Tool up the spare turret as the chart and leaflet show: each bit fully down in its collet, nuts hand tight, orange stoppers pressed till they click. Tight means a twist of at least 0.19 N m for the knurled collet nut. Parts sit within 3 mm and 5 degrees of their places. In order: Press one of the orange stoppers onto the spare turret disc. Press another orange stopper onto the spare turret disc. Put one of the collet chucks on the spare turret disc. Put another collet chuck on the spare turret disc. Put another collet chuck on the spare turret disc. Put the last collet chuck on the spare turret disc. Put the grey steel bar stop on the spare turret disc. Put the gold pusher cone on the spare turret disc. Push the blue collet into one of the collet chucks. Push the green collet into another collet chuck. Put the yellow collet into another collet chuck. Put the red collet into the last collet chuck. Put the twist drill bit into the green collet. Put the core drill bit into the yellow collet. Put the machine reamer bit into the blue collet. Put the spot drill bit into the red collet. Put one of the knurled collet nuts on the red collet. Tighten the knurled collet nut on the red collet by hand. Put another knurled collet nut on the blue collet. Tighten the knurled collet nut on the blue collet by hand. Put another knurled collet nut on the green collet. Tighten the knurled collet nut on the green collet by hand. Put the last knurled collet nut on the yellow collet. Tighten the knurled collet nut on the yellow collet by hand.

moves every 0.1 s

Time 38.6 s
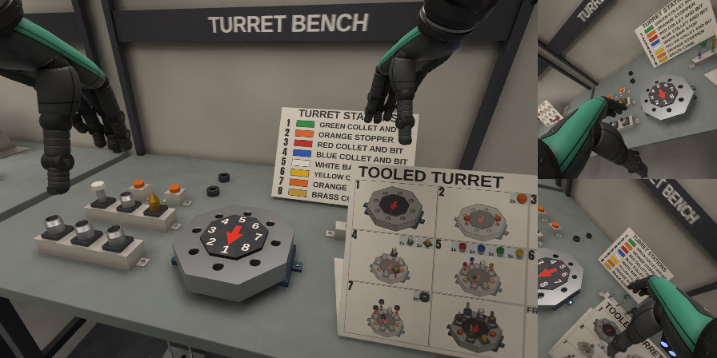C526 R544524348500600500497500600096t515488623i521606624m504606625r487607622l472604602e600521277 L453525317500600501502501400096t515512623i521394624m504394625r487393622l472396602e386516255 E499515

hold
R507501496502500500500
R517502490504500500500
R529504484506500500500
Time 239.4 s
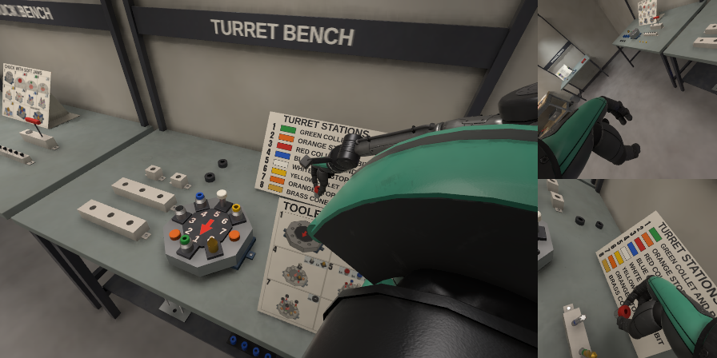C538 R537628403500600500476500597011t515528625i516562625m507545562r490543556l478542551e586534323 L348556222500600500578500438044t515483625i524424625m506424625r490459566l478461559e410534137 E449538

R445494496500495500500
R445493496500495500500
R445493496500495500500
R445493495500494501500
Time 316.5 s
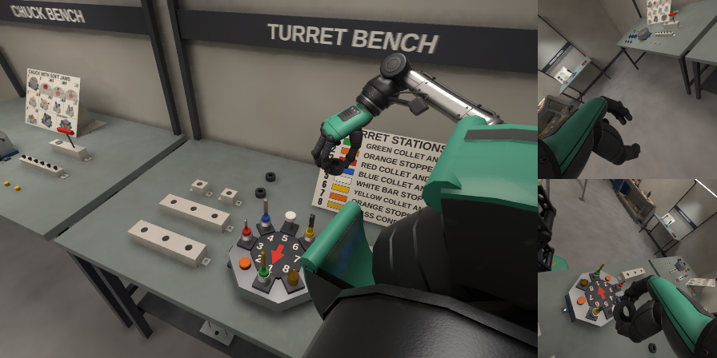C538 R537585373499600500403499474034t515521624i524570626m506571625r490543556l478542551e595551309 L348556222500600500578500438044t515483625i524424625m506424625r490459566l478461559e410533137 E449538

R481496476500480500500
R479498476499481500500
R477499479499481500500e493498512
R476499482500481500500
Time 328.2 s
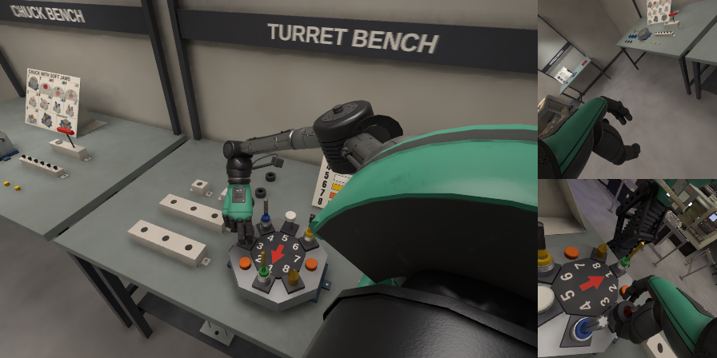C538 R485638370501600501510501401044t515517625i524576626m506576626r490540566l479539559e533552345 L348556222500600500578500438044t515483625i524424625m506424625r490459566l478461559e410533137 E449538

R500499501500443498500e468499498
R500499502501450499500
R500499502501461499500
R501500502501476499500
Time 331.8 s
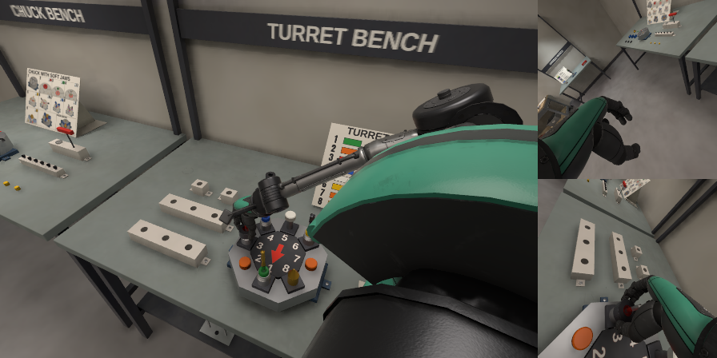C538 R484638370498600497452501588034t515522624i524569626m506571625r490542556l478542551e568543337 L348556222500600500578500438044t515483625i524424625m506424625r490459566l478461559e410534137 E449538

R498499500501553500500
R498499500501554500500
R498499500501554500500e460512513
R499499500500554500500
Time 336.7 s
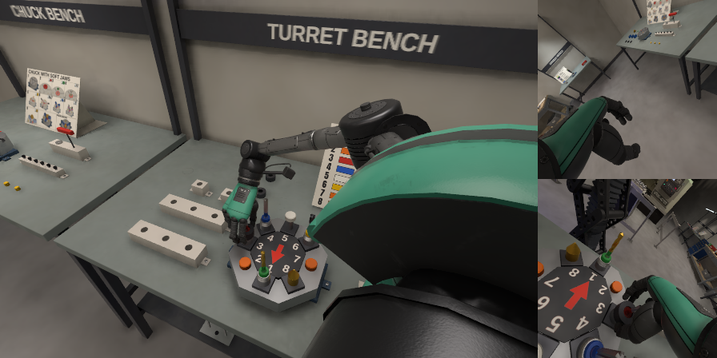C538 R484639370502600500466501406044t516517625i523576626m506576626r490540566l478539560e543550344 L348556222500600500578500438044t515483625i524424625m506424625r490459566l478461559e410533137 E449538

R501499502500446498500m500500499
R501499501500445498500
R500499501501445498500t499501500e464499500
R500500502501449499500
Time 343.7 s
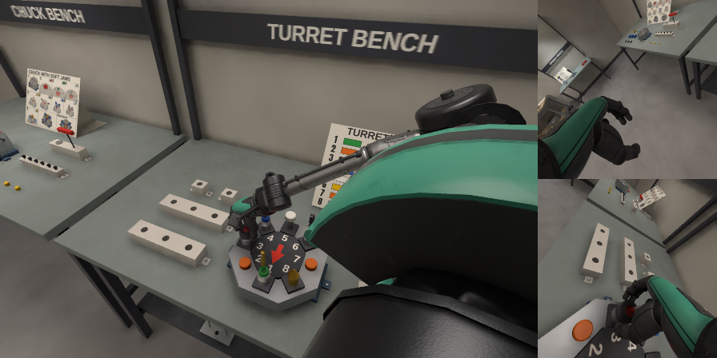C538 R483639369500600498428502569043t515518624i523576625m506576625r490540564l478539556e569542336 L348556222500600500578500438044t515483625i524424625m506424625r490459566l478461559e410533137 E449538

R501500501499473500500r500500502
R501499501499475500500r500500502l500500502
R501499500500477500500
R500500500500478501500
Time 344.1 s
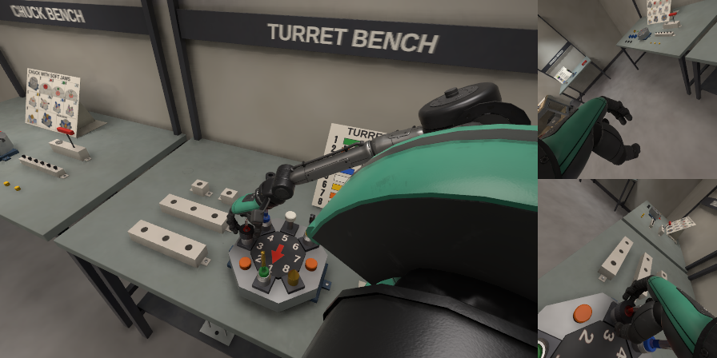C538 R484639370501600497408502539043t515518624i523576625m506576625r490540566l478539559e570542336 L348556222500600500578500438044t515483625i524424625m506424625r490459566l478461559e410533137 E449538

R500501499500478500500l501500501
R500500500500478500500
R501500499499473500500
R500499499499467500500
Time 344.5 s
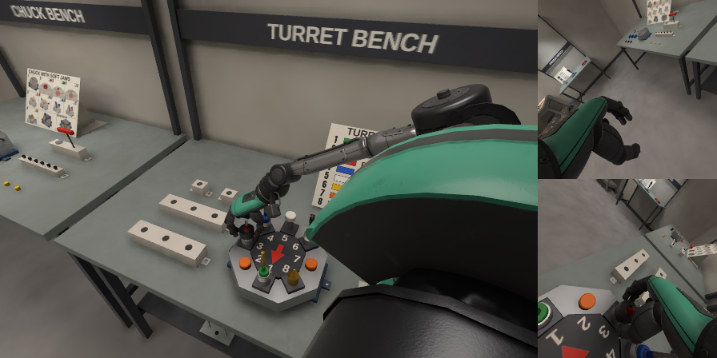C538 R484639370501600498401502512043t515518624i523576625m506576625r490540566l479539560e567543337 L348556222500600500578500438044t515483625i524424625m506424625r490459566l478461559e410533137 E449538

R500499499500464500500
R500499500500458500500e475510510
R501500500499450500500
R500499501499445500500e455513513
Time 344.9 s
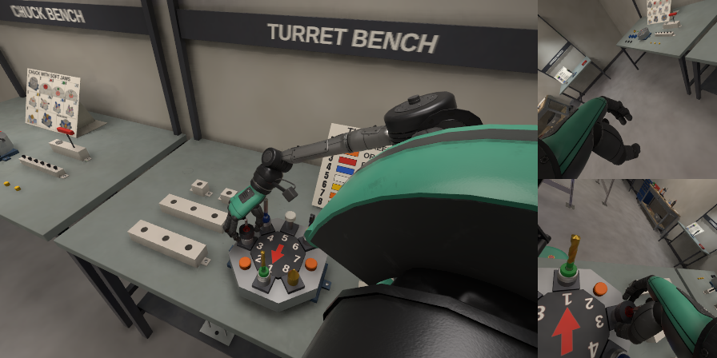C538 R484639370502600499414502448043t515518624i523576625m507576625r490540566l479539560e557547341 L348556222500600500578500438044t515483625i524424625m506424625r490459566l478461559e410533137 E449538

R500500501499444500500
R500499501500444499500
R501500500500444498500
R500499501500444498500e453505501
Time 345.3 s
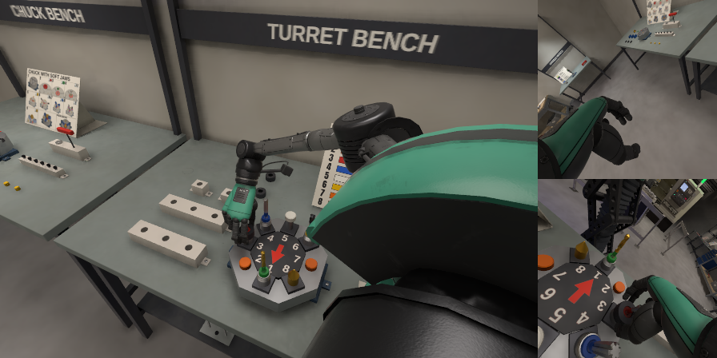C538 R485639370502600501478501403044t515517624i523576625m507576625r490540566l479539560e538552344 L348556222500600500578500438044t515483625i524424625m506424625r490459566l478461559e410533137 E449538

R500500501500445499500
R500499502501453499500t499501500
R501499502501465498500
R501499501501479498500
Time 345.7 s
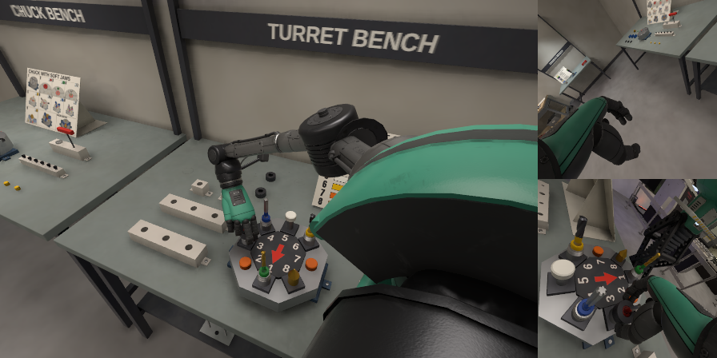C538 R485639370501600502542501409044t515517624i523576625m507576625r490540566l479539560e526553344 L348556222500600500578500438044t515483625i524424625m506424625r490459566l478461559e410533137 E449538

hold
hold
R500500501
Rt500501500
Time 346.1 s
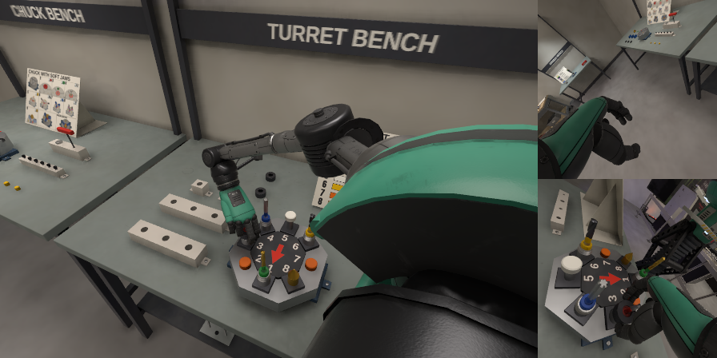C538 R485639370502600503549501413044t515517624i523576625m507576625r490540566l479539560e525553344 L348556222500600500578500438044t515483625i524424625m506424625r490459566l478461559e410533137 E449538

R500500500500501500500i500496500m500495500
R500500500500502500500i500495500
R501500500500505500500m500495500
R501500500500510500500i500495500m500494500e502497501
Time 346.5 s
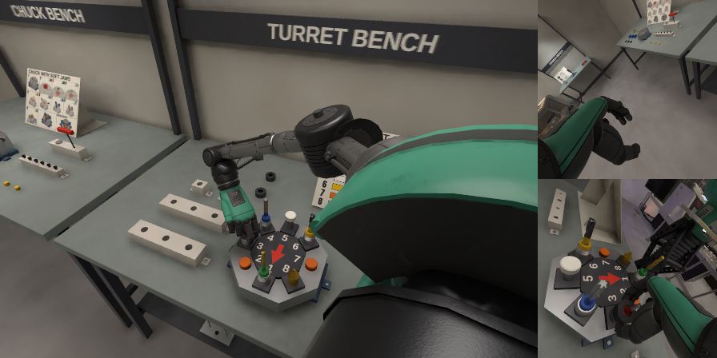C538 R485639370502600502546501411039t515518624i523571625m507572626r490540566l479539560e525553344 L348556222500600500578500438044t515483625i524424625m506424625r490459566l478461559e410533137 E449538

R500500500500520500500i500495500m500499500
R500500499501534501500i500495500
R500501499501545501500t501511499i500496499m499494498r500500499l500500499
R500500500500550501500t502525494i499490497m499487495r500500497l500500497
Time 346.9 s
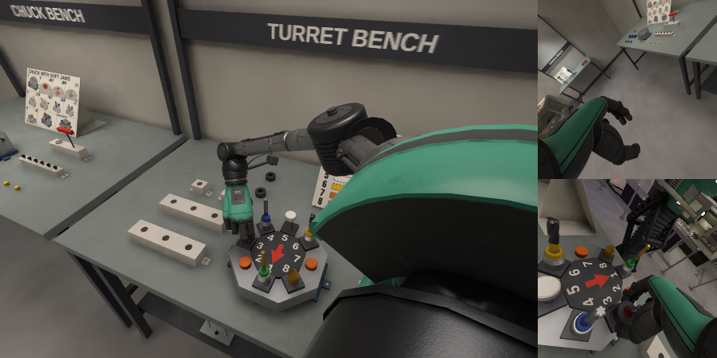C538 R485639370503600502512502401038t515517625i524568626m507571626r490540566l479539560e532553344 L348556222500600500578500438044t515483625i524424625m506424625r490459566l478461559e410533137 E449538

R500500500500551501500t504537488i498484495m499481493e540493499
R500500499500551501500t504537487i497483494m500481492r500500497
R500499499500551501500t504537487i497482494m500479492r500500497l501501498
R500500499500551501500l501501498
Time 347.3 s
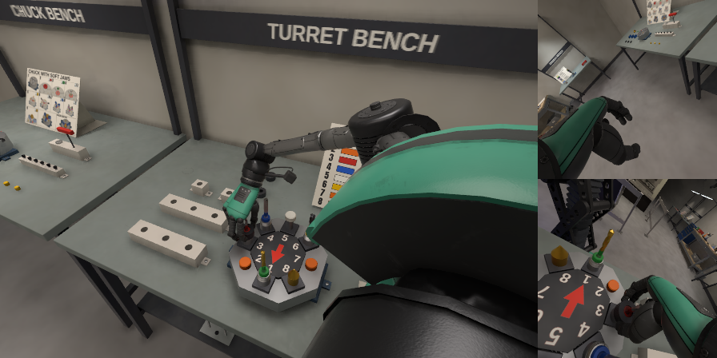C538 R484639370503600500443502418033t514521624i524568625m506570625r490540563l479539557e549550343 L348556222500600500578500438044t515483625i524424625m506424625r490459566l478461559e410533137 E449538

R500500499501551501500r500500497l501501498
R500500499501551501500r500500497l500500498
R500500499501547501500
R500500499500537501500t506537487r500501497l500500498
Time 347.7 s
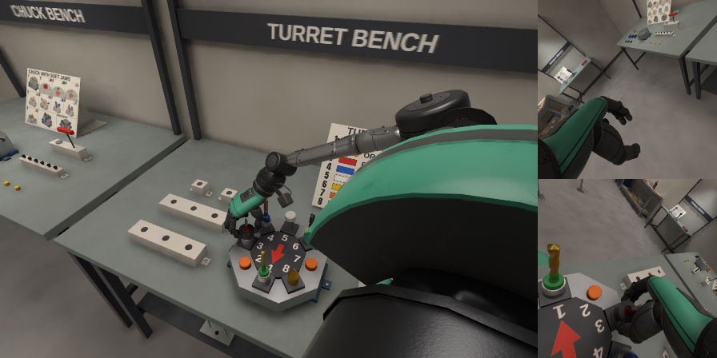C538 R484639370502600498401502485033t513521624i524567625m507570626r491540559l479540554e564545339 L348556222500600500578500438044t515483625i524424625m506424625r490459566l478461559e410533137 E449538

R500500499500529500500
R500500499500526500500
R501500499501525500500r499501499l500501499
R501500499501523500500
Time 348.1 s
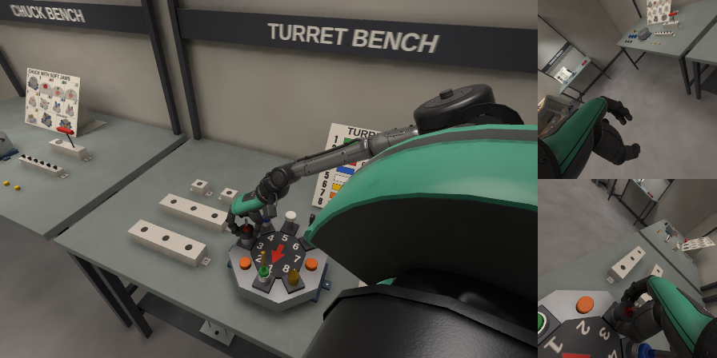C538 R484639370501600497403501524033t514521624i524568625m507570626r490541557l479541552e569542336 L348556222500600500578500438044t515483625i524424625m506424625r490459566l478461559e410533137 E449538

R500500498500522500500
R500500499500522500500r500501499l500501499
R500500499501522500500
R500500499501526500500
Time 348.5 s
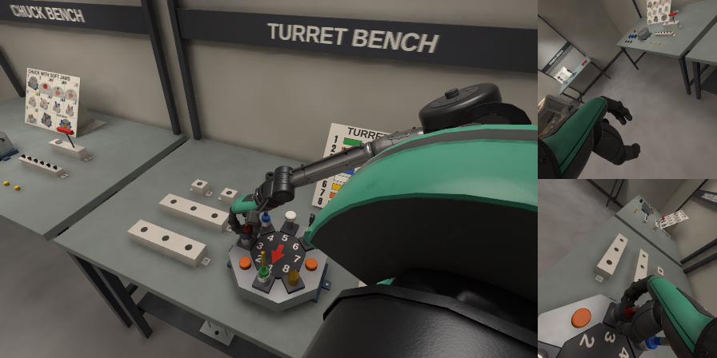C538 R484639370499600497415501553033t514521624i524568625m507570626r490542556l478542551e570542336 L348556222500600500578500438044t515483625i524424625m506424625r490459566l478461559e410533137 E449538

R500500499501532500500
R500499499501531500500
R500499499501525500500e492501505
R499499499501521500500
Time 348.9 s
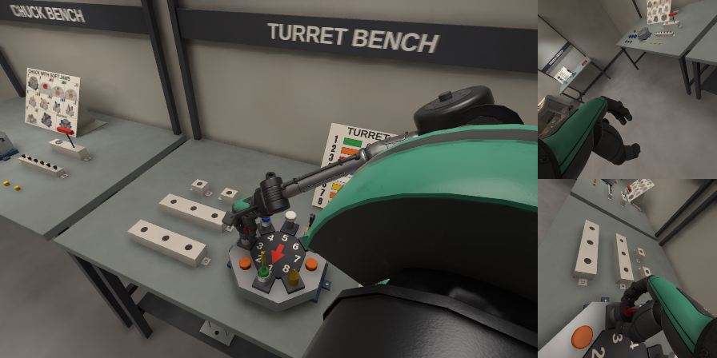C538 R484639370498600497444501583033t514521624i524568625m507570626r490542556l478542551e568543336 L348556222500600500578500438044t515483625i524424625m506424625r490459566l478461559e410533137 E449538

R499499499501519500500
R500499499500519500500
R500499499500519500500
R499499499500518499500
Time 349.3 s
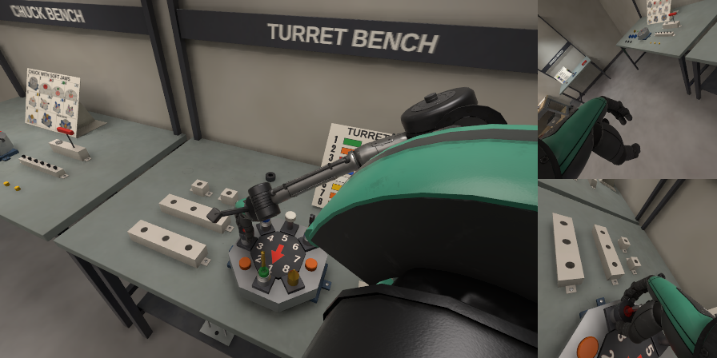C538 R484639370497600498466501594033t514521624i524568625m507570626r490542556l478542551e565545338 L348556222500600500578500438044t515483625i524424625m506424625r490459566l478461559e410533137 E449538

R499499499501518499500
R499499499501519500500
R499499499501519500500
R499499499500519499500t507536487i497481494
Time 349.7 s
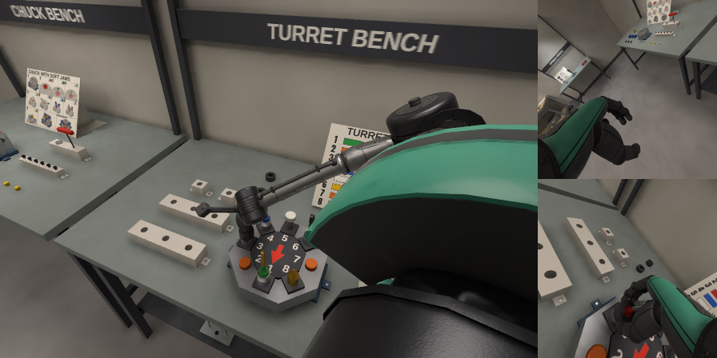C538 R484639370497600499496501600033t514521624i524568625m507570626r490542556l478542551e560547340 L348556222500600500578500438044t515483625i524424625m506424625r490459566l478461559e410533137 E449538

R499499499500518499500
R499499499500518500500
R499499499500519500500e484503505
R499499499500519500500
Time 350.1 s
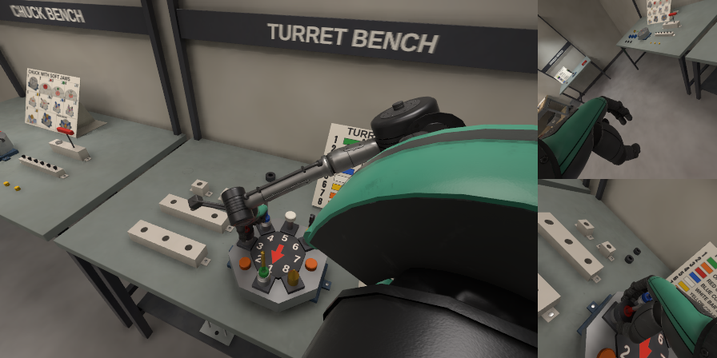C538 R484639370496600499522502598033t514521624i525568625m507571626r490542556l478542551e554549342 L348556222500600500578500438044t515483625i524424625m506424625r490459566l478461559e410533137 E449538

R499499499501519499500
R500499499500516499500
R500499499500511499500
R500499499500508500500t512536487
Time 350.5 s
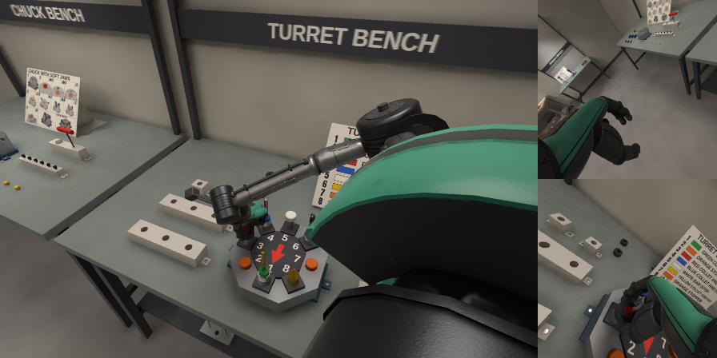C538 R484639370497600500541501591033t511521624i525567625m507571626r490542556l478542551e550550343 L348556222500600500578500438044t515483625i524424625m506424625r490459566l478461559e410533137 E449538

R500499499500507500500
R501499499500507500500
R501499498500507499500t506535487m498477490
R501499498500507499500
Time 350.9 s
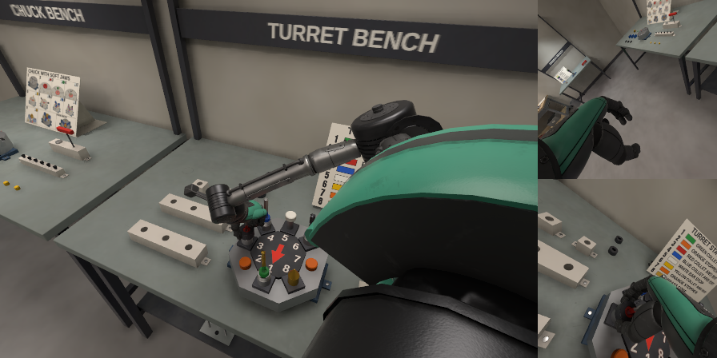C538 R483639371496600501550501586031t517522624i525566625m507571626r490542556l478542551e548551343 L348556222500600500578500438044t515483625i524424625m506424625r490459566l478461559e410533136 E449538

R502499498500507499500
R502499497500507500500
R502499497500507500500
R502499497500507499500
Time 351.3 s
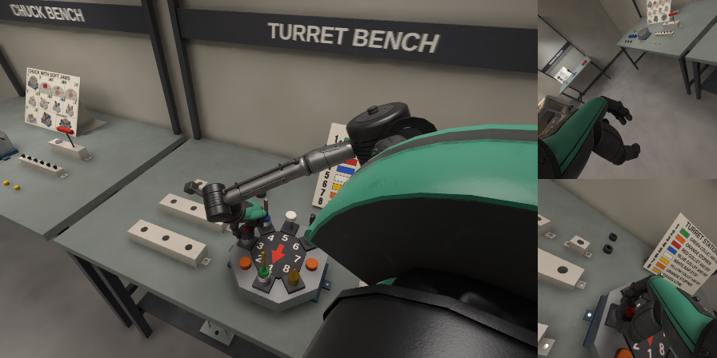C538 R483639371496600501558501582031t516522624i525565625m507571626r490542556l478542551e546552343 L348556222500600500578500438044t515483625i524424625m506424625r490459566l478461559e410533136 E449538

R502499497500507499500
R502499497499508499500
R502499497499508499500
R502499497500507499500
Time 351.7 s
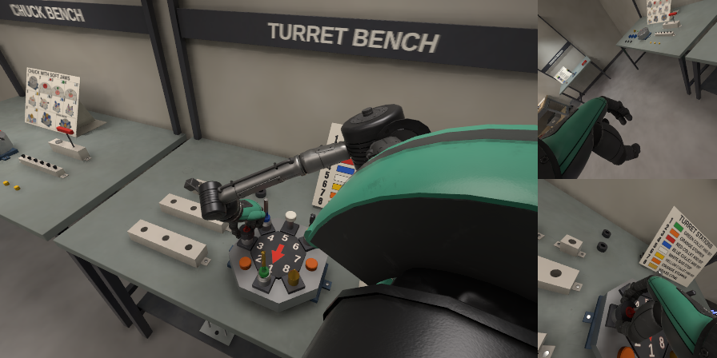C538 R483639371497600501565501576031t516522624i525565625m507571626r490542556l478542551e544553343 L348556222500600500578500438044t515483625i524424625m506424625r490459566l478461559e410533136 E449538

R501499499500499500500
hold
hold
hold
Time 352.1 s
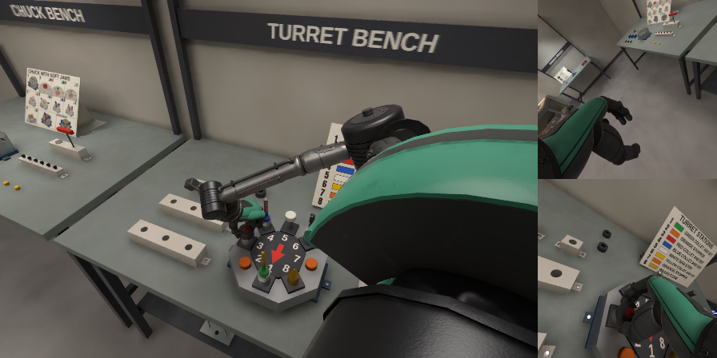C538 R483639371496600501564502577031t516522624i524565625m507571626r490542556l478542551e544553343 L348556222500600500578500438044t515483625i524424625m506424625r490459566l478461559e410533137 E449538

hold
R500499500500500500500
hold
Rt506535487i497485495
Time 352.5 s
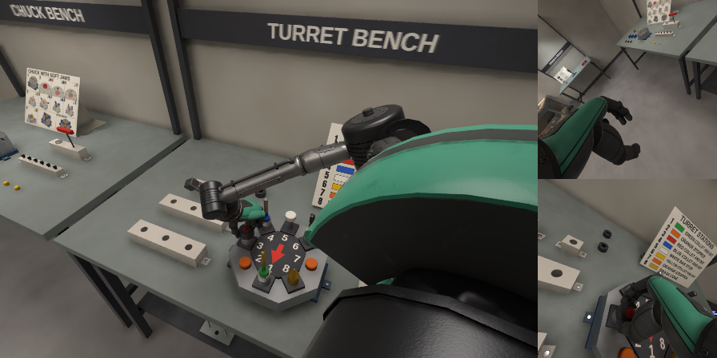C538 R483639372496600501564502577031t516522624i524565625m507571626r490542556l478542551e545553343 L348556222500600500578500438044t515483625i524424625m506424625r490459566l478461559e410533137 E449538

hold
Rt505532489i497487495m499479492
Rt502515497i499494498m500490497
Rt501500500i501500500m500500501
Rt501499500i500501500m500501500
Rt501499500i500502500m500502500
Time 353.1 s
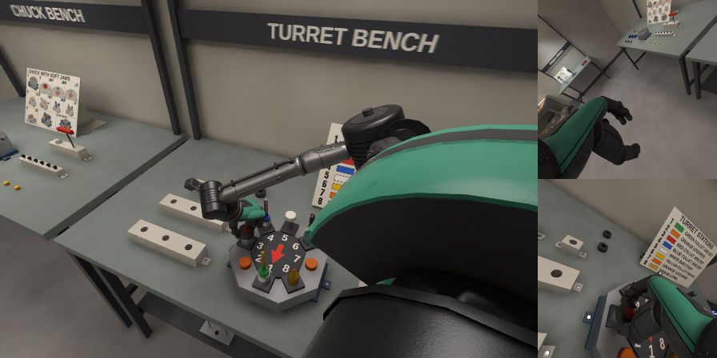C538 R483639372496600501564502577034t516520624i525566625m507572627r490542556l478542551e544553343 L348556222500600500578500438044t515483625i524424625m506424625r490459566l478461559e410533137 E449538

R500500499t500499500i499502500m500502499
Rt500497500i500503500m500503500
Rt500492500i500512500m500508499r500500503l501498502
Rt499491500i499517500m500509500r500499504l500499503
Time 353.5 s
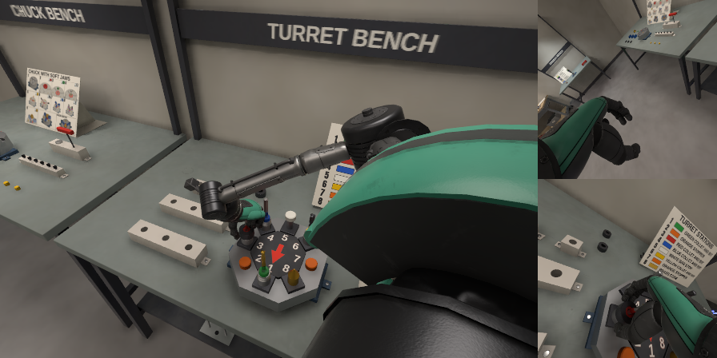C538 R483639371496600501564502577047t516515624i524575625m507578626r490542558l479541552e544553343 L348556222500600500578500438044t515483625i524424625m506424625r490459566l478461559e410533137 E449538

Rt499494500i499512500m500506499r500498507l501498506
Ri500504500r500499504l500499503
Ri500499500r500500504
Rt500501500r500500502l500500502
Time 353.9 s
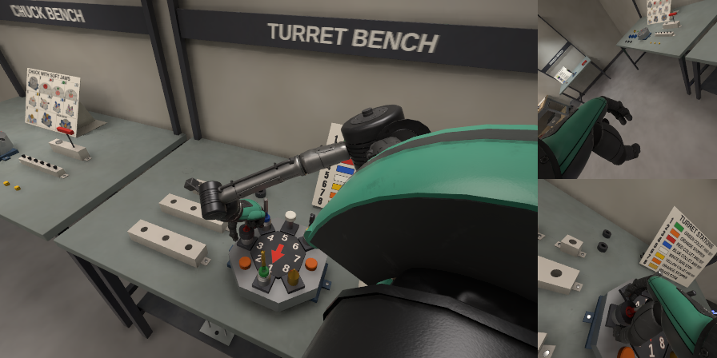C538 R483639371496600501564502577057t515511624i524582625m507582625r490541563l478540556e544553343 L348556222500600500578500438044t515483625i524424625m506424625r490459566l478461559e410533137 E449538

R500491500500501500500t500501500r500500502
R501479499r500500502
R501469499r500500502l500500502
R500466500r500499501
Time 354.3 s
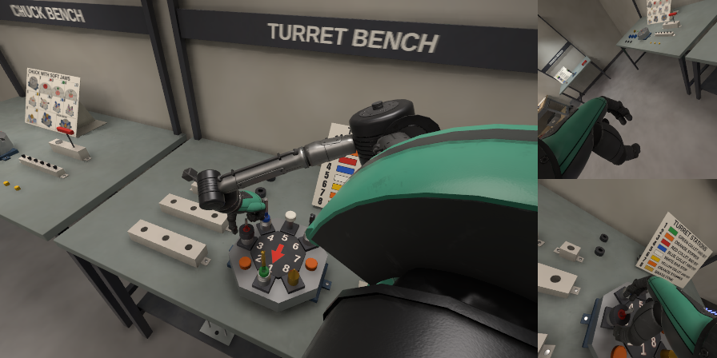C538 R483630371496600501565502576056t515512624i524582625m507582625r490541566l478540559e547550343 L348556222500600500578500438044t515483625i524424625m506424625r490459566l478461559e410533137 E449538

R499463506
R498461513l501499501
R496471528500500499500
R494486542
